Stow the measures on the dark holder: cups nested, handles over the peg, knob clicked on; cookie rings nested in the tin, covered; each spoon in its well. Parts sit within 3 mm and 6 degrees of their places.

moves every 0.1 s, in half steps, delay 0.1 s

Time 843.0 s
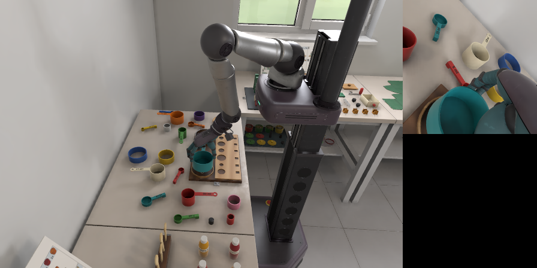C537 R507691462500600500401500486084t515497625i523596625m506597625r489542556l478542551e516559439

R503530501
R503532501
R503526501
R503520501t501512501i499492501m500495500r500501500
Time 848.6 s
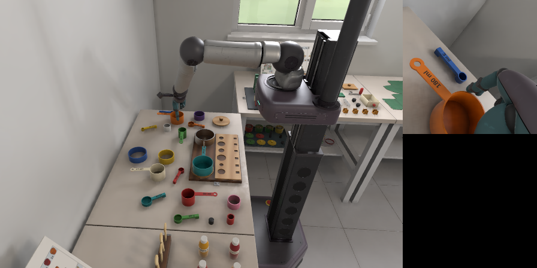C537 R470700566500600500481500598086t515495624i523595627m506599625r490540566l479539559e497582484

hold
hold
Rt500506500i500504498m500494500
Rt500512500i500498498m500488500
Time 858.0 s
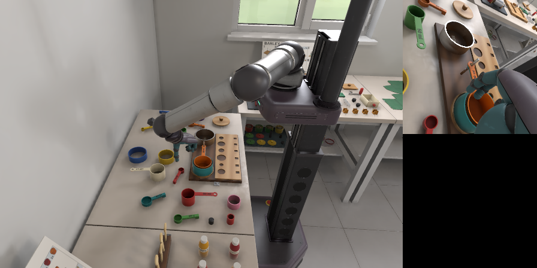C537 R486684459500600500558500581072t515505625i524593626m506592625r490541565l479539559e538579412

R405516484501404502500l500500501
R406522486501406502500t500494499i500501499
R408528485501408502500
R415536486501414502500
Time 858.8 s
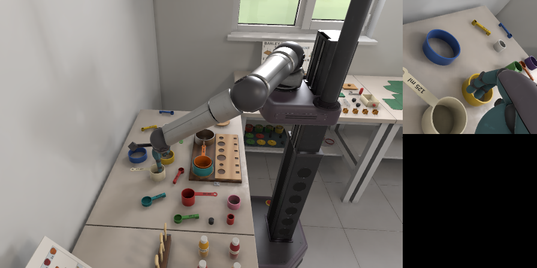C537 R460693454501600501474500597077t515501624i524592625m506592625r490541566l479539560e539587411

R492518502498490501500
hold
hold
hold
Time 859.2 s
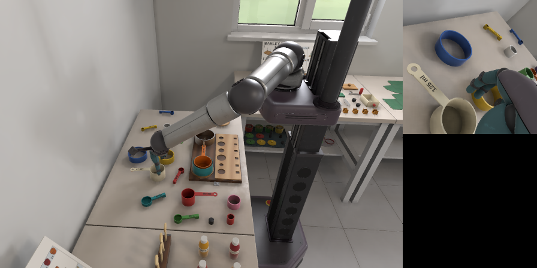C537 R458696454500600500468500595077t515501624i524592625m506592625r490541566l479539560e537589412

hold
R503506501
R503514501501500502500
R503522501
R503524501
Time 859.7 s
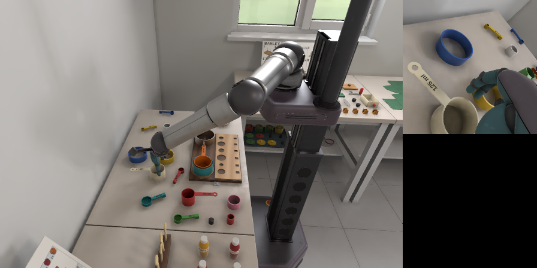C537 R458697454500600500468500595077t515501624i524592625m506592625r490541566l479539560e537590412

R503522501
R502516504
R501508502
hold
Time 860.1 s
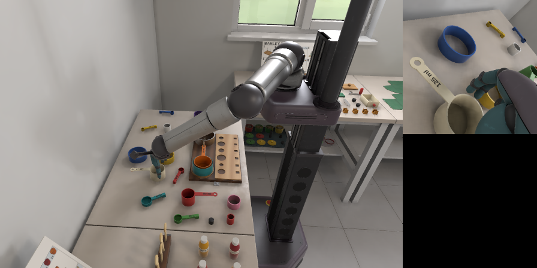C537 R458701454500600501468499595077t515501624i524592625m506592625r490541566l479539560e537593412

hold
Rt500507500i500493500m500494500
Rt500513500i500487500m500488500
Rt500513500i500487500m500488500
Rt500502500i500499500m500499500
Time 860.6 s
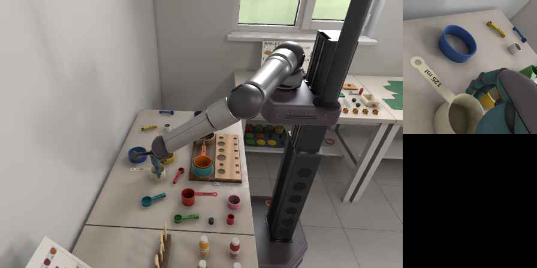C537 R458701454500600500468499595064t515507624i524586625m506587625r490541566l479539560e537593413

Rt500508500i500499500m500499499r500500499l500500499
Rt501515499i499496500m500496499r500500497l501500497
Rt501518499i499492500m500493499
Rr500500497l501501497
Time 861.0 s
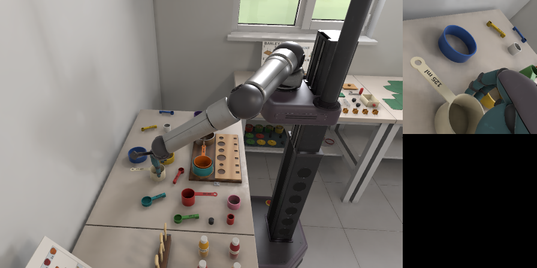C537 R458701454500600501468499595060t515510624i524585625m506585625r490541564l479539558e537593413

Rt501518498i499489499m500490498r500500497l501500497
hold
Rr500500497l500500498
hold
Rm500491499r500501497l500501498
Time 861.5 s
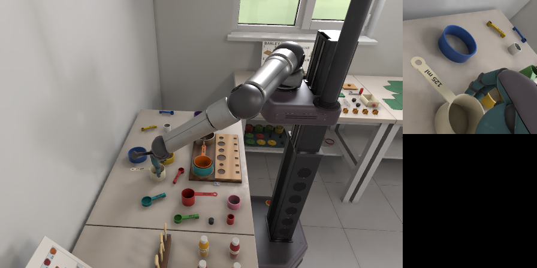C537 R458701454500600501468499595059t515510624i524584625m506584625r490540560l479539554e537593413

R503496501
R505480502500502500500
R510460502500506500500r500501498l500501499
R525434506498522501500
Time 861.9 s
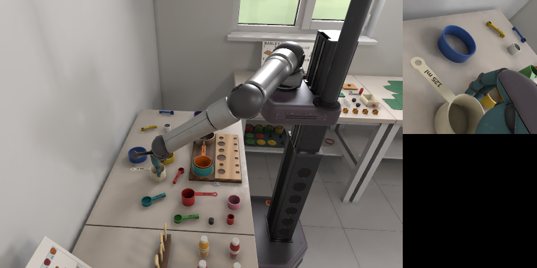C537 R458700454500600501468499595059t515510624i524584625m506584625r490541558l479540552e537593412

R544418507498542501500e520450486
R567414514500564500500r499501499l500501499
R584420517500580500500
R593432517499590498500
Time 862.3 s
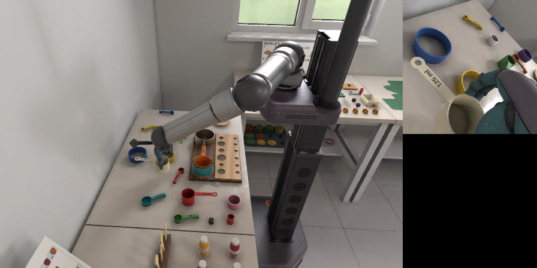C537 R463690455499600500484500599059t515510624i524584625m506584625r490542557l478541551e540586411

R597444517499596498500
R600456518501598497500
R600466518501600497500
R601474520501600497500e489476510
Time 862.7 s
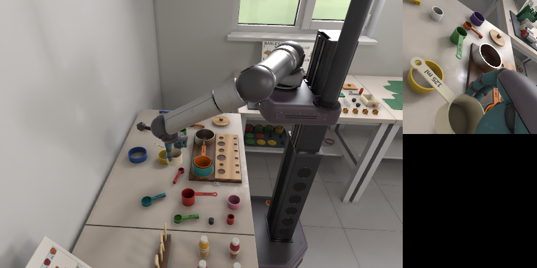C537 R479680457499600500537500593059t515510624i524584625m506584625r490543556l478542551e542579410

R601480520499598498500
R601486520499598498500
R600492518499596498500
R593506517501590497500
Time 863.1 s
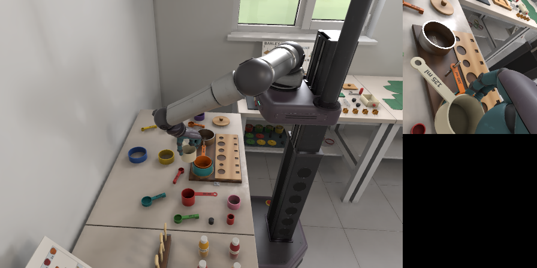C537 R494677460499600500578500563059t515510624i524584625m506584625r490543556l478542551e540574412

R580520514501580497500
R559532511500560500500
R539538507500538500500
R522530505500520500500e490522503
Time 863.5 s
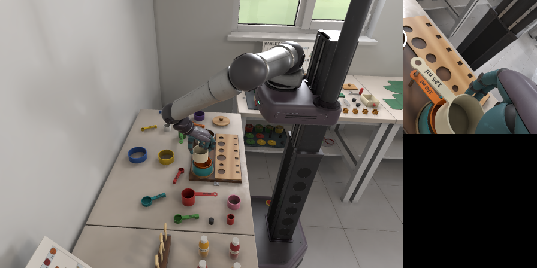C537 R505680462500600501596500527059t515510624i524584625m506584625r490543556l478542551e536572414

hold
R505506502
hold
hold
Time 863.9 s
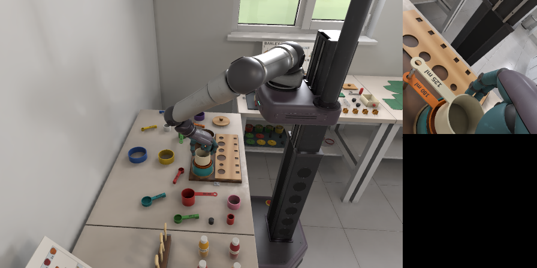C537 R507683462500600501598500521059t515510624i524584625m506584625r490543556l478542551e535575415

R502502504
R503506505
R503514505
R502522504
R501528502
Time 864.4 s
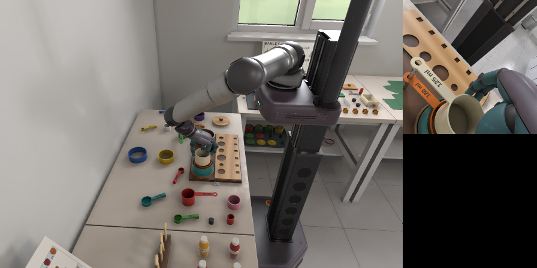C537 R507684462500600501598500521059t515510624i524584625m506584625r490543556l478542551e535575415

R501528502
R503524501
R504518503
R503512501
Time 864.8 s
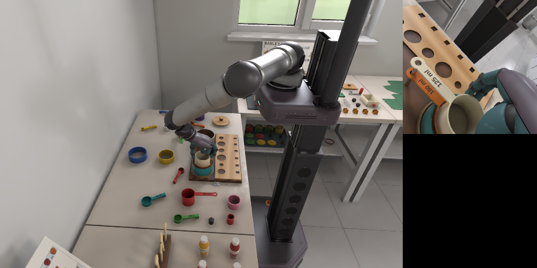C537 R507689462500600501598500521059t515510624i524584625m506584625r490543556l478542551e533578415

hold
Rt500518498
hold
hold
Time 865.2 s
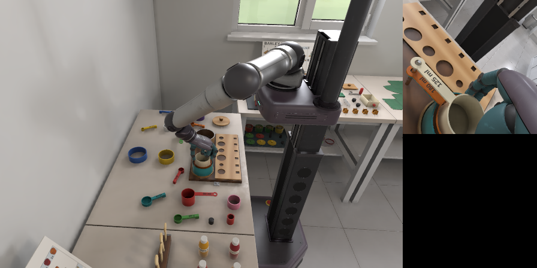C537 R507690462500600501598500521059t515510624i524584625m506584625r490543556l478542551e533579416

R501502502
R503506501
R503508501
R503510501
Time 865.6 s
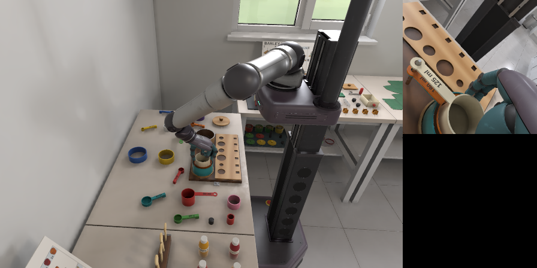C537 R507691462500600500598500521059t515510624i524583625m506584625r490543556l478542551e533580416

R501510502
R501510502t500514499i500493500m500494500
Rt500505500i500498500m500498500
Rt500499500i500501500m500501500
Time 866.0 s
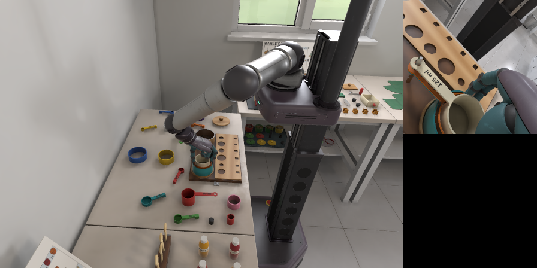C537 R507693462500600501598500521060t515510624i524584625m506585625r490543556l478542551e533581416

Rt500497500i500503500m500503500
Rt500495500i500505500m500505500
Rt500493500i500507500m500506500r500499502l500498504
Rt500495500i500504500m500503500r500498506l500499503
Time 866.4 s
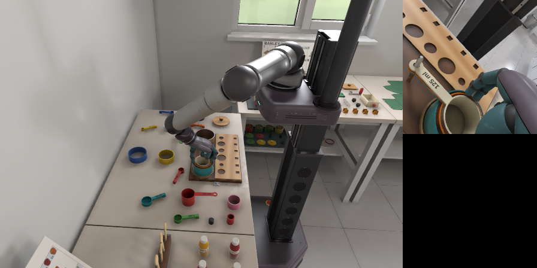C537 R507693462500600501598500521066t515507624i524587625m506588626r490543556l478542551e532581416

Rt500498500r500500505l501498506
Rr500499503l501500503
Rr500500502l500500503
Rr500500502l500500502
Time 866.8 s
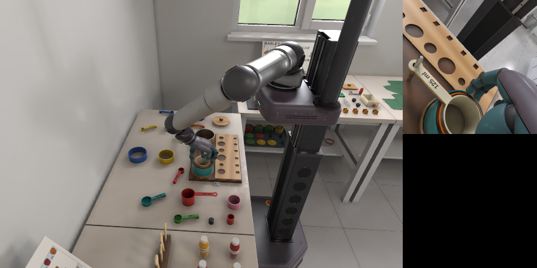C537 R507693462500600501598500521074t515502624i524591625m506591625r490541562l478540557e532581416

Rr500500502
Rr500500502
Rr500500502l500500501
Rr500500502
R503496501t500498500i500502500m500502500
R502480499500498500500r500499501l501499501
R499460494500490500500t500505500i500495500m500495500
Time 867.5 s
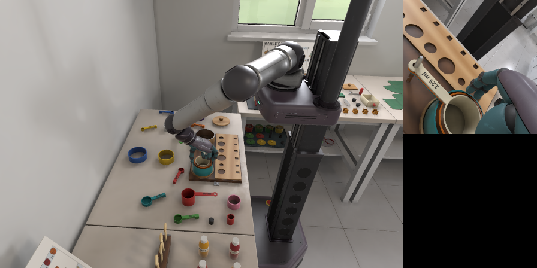C537 R507693462500600500598500521076t515501624i524592625m506592626r490541566l478540559e532581416

R492450475500470500500t500505500i500495500m500495500e540470476
R486450453500448500500i500495500m500495500e562472463
R479466430500426500500t500502500i500499500m500499500e579490452
R476482416500412500500t501508500i499496500m500496499r500500498l500500498e585502451
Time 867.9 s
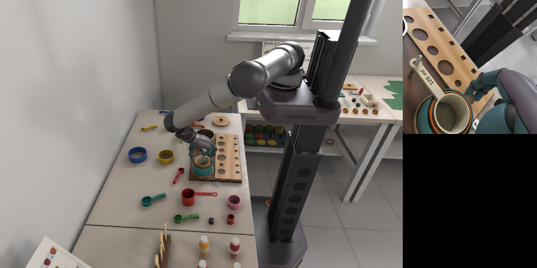C537 R506686458500600500593500537067t515505624i524587625m506587626r490540566l479539560e537577413

R474496410500404500500t500503500i500498500m500498500r500500499l500500499e592510452
R473504409498400501500t500499500i500499500m501500500r500501500l500501500e589512459
R472510407498400501500t500497500i500501500m500502500r500500501l500500501e589516463
R472514407498398501500t500498500
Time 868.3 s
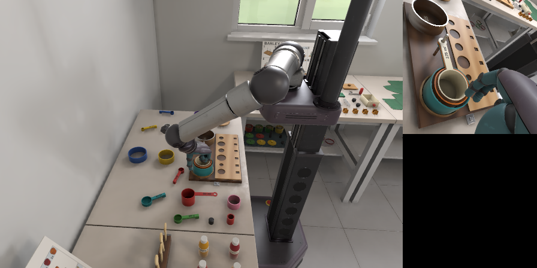C537 R501685444500600500564500576062t515508625i524585625m507586625r490540566l479539559e550577406

R471520405500398500500i500501500
R472524407500400500500
R475530412500408500500
R478536424498418501500
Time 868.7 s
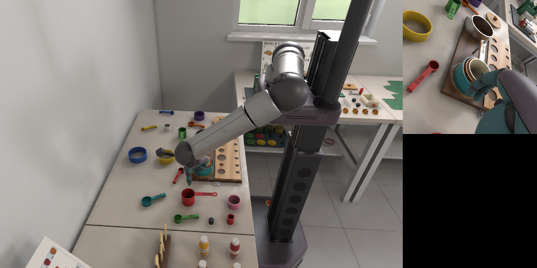C537 R497688432501600500523500597064t515507625i524586625m506587625r490540566l478539560e562580402

R484540441499436503500
R489538459499456503500
R494530478499474503500
hold
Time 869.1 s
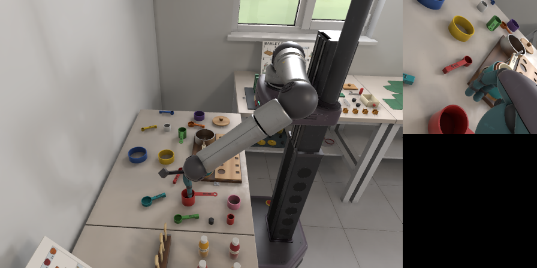C537 R494694421500600500483500599064t515507625i524586625m506587625r490540566l478539560e568584400

R501506497
hold
R503498501500500500500
R501498502
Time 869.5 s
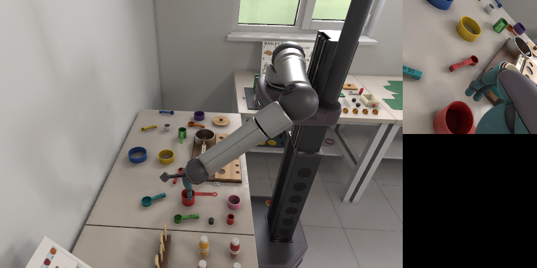C537 R494696420500600500480500598064t515507625i524586625m506587625r490540566l478539560e569586400

hold
R501500502
R501508502
R501516502
R501524502
R501526502
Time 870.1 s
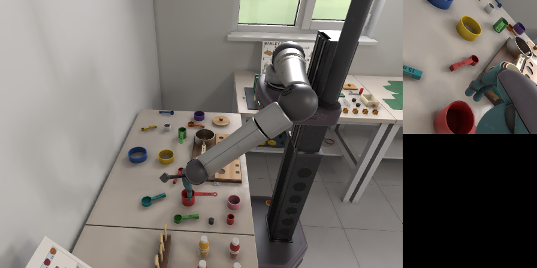C537 R494697420500600500480500598064t515507625i524586625m506587625r490540566l478539560e569587400

R501522502500500500500
R501518502
hold
hold
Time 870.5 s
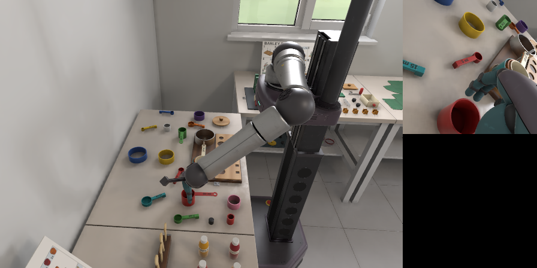C537 R494700420500600500480500598064t515507625i524586625m506587625r490540566l478539560e568590400

hold
Rt500506500i500494500m500494500
Rt500512500i500488500m500488500
Ri500488500m500488500
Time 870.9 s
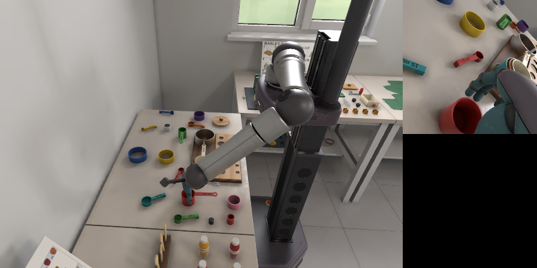C537 R494701420500600500480500598062t515508625i524585625m506586625r490540566l478539560e567590400

Rt500506500i500498500m500494500
Rt500505499i500499499m500500499r500500499l501500499
Rt501512498i499496499m500497499r500500497l501500497
Rt501517497i499493499m500494498
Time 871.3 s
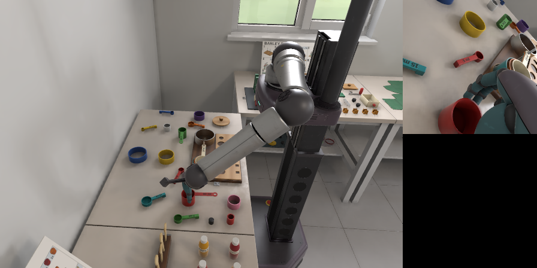C537 R494701420500600500480500598049t515514625i524578625m506578625r490540566l479539559e567590400

Rr500500497l501500497
Rt501517497i499489499m500490498r500500497l501501497
hold
Rm500490498r500500497l500500498
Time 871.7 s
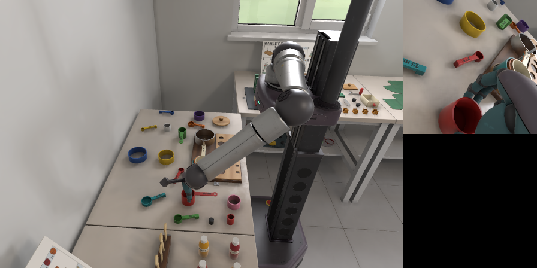C537 R494701420500600500480500598047t515517624i524578625m506579625r490540562l479539556e567590400

Rr500501497l500500498
hold
R503496501
R502482504500498500500r500501498l500501499e508492498
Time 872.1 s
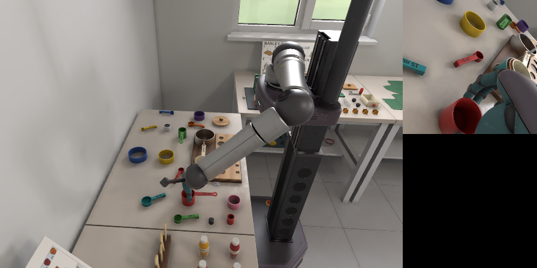C537 R494701420500600500480500598046t515516624i524577625m506578625r490541559l479540553e567590400

R504462507500494500500e518476496
R507438519500482500500
R513420531500468500500r499501499l500501499
R519412553500448500500
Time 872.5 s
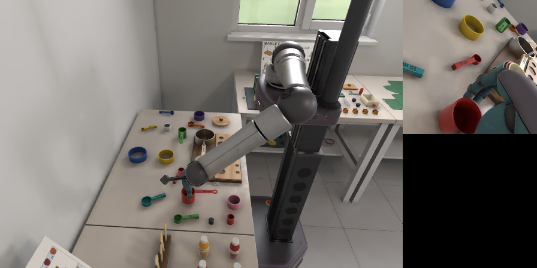C537 R494697420500600500477500597046t515516624i524577625m506577625r490541557l479541552e569587400

R525412570500430500500
R530424583500418500500
R532436589500412500500
R533450591500410500500
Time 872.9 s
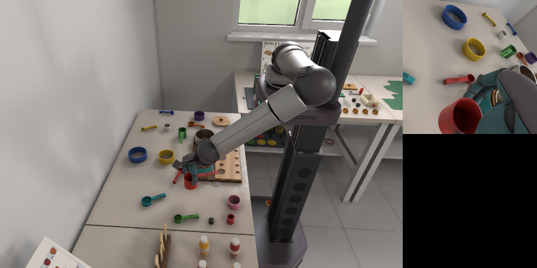C537 R496685429500600500448501586046t515516624i524577625m506577625r490542556l478541551e577572400

R533460591501410502500
R532470591501408502500
R532476589501408502500
R531484585500408500500e385466543
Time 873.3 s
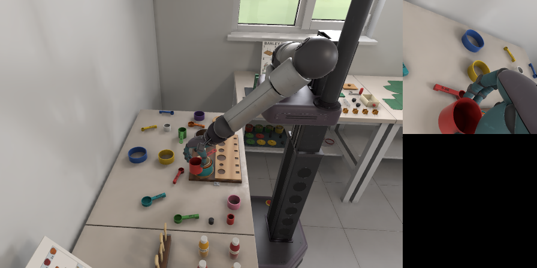C537 R501678443501600500415500553046t515516624i524577625m506577625r490542556l478541551e572556405

R531492581498412501500
R531508572497420499500
R529522564497430499500
R523534547497448499500
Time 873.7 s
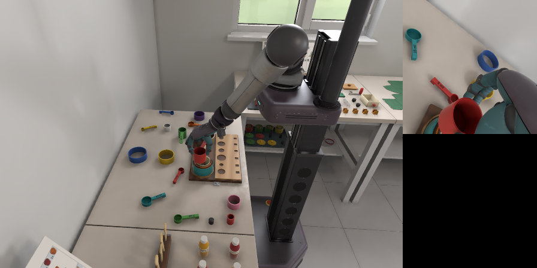C537 R505676456500600501400500508046t515516624i524577625m506577625r490542556l478541551e555553411

R516536532497466499500
R511528517
hold
hold
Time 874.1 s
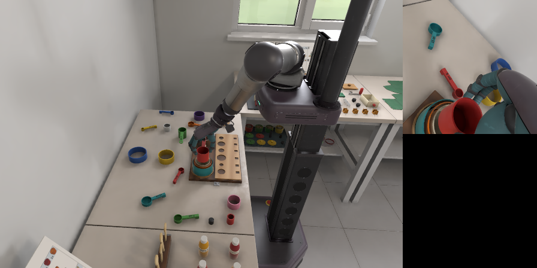C537 R508681461500600501401500485046t515516624i524577625m506577625r490542556l478541551e544564411

hold
hold
R499502503
R498506501
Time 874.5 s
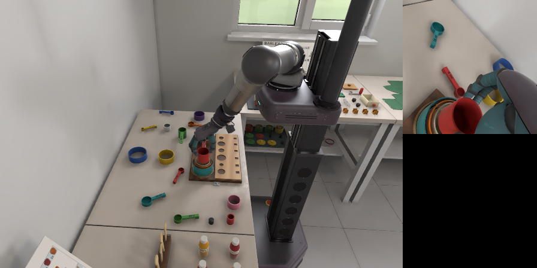C537 R508682462500600500401500484046t515516624i524577625m506577625r490542556l478541551e543566412

R498514501
R501520502e501528493
R501524502
R501526502
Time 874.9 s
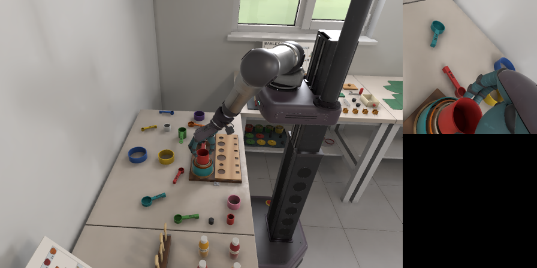C537 R507684462500600500401501484046t515516624i524577625m506577625r490542556l478541551e543568411

R503528501
R503526501
R503522501
R502518504
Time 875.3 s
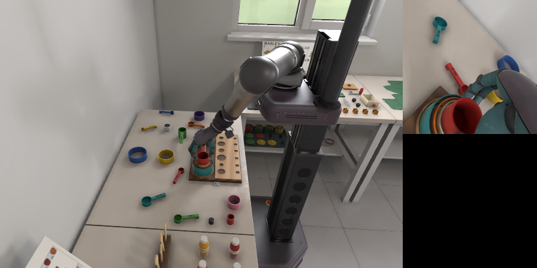C537 R507689462501600500401501484046t515516624i524577625m506577625r490542556l478541551e542573410

hold
hold
hold
hold
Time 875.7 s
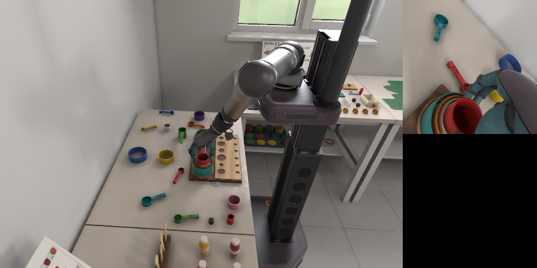C537 R507691462500600500401501484046t515516624i524577625m506577625r490542556l478541551e542575410

R503500501
R504504498
R504506498
Rt501513498i499493499m500493499r500501499
R503504501t500504500i500498500m500498500r500501500
Rt500499500i500501500m500501500r500499500
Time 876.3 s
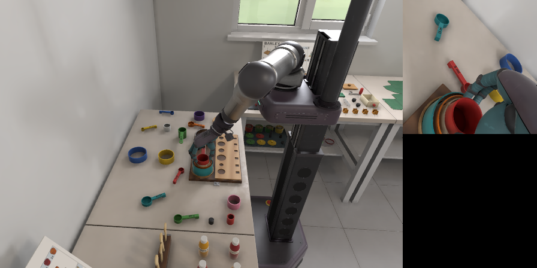C537 R508691461500600500401500484046t515516624i524577625m506578625r490542556l478541551e542576410

Rt500497500i500503500m500503500r500499500
Rt500496500i500505500m500505500
Rt500494500i500507500m500507500r500500503l500499504
Ri500505500m500504500r500499504l500499503
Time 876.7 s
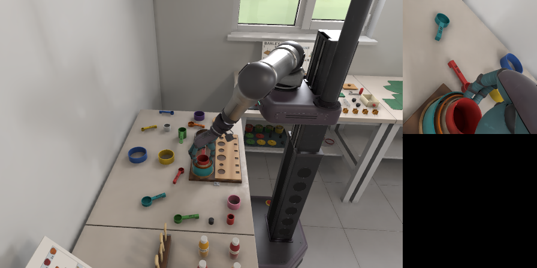C537 R508692461500600500401500484053t515513624i524580625m506581625r490542556l478542551e542576410

Rt500498500r500499507l501498506
Rl501499504
Rr500500504l500500503
Rr500500502l500500502
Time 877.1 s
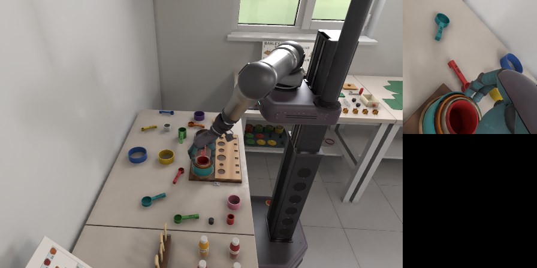C537 R508692461500600500401500484062t515508624i524585626m506585625r490540563l479539557e542576410

Rr500500502
hold
Rl501500501
hold
R502496504t500498500i500502500m500502500
R501480506
R498464514e498468505
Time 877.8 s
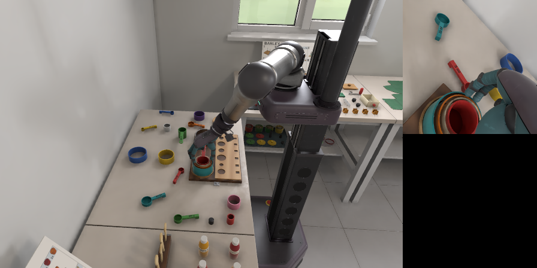C537 R508692461500600500401501484062t515508624i524585626m506585625r490541566l479539560e542576410

R488448535500506500500e483456520
R477440562498510501500t500505500i500495500m500495500e460458533
R464446594498516501500e432468551
R455456618498520501500i500495500e411484568
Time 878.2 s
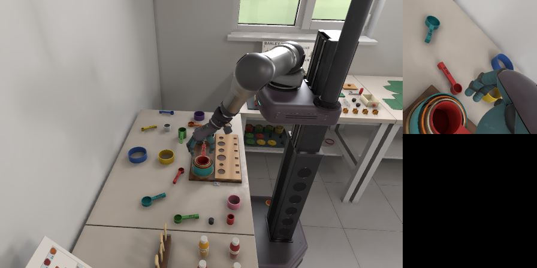C537 R505684467500600500401500487060t515509624i524584626m506584625r490541566l479539560e540571412

R449472632500522500500t500505500i500498500e401500580
R446486640500524500500t500499500e398512588
R445498643500524500500t500500501e401522593
R445506643500526500500t500499500e408528599
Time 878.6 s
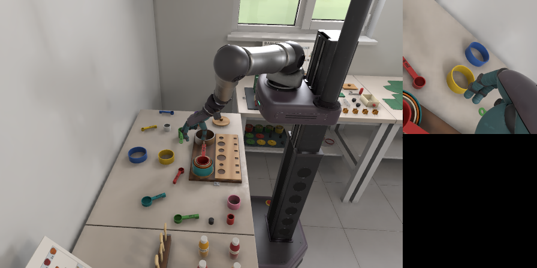C537 R497680486500600500400500498054t515513624i524581626m506582625r490541566l479539560e526570423

R445514643501526502500e415530600
R447522642501524502500e422536601
R448532639501524502500e430544603
R450540634500522500500e439552603
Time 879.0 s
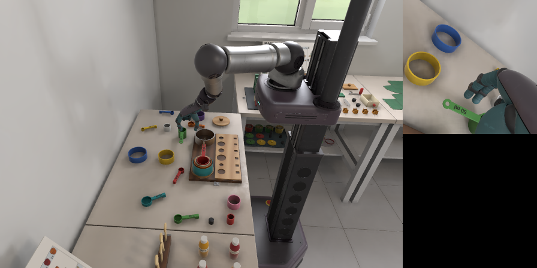C537 R489683507500600500401500512054t515512624i524581626m506582625r490541566l479539560e512574439

R457550617500520500500
R465558597500518500500
R475556568
R485550543501508502500
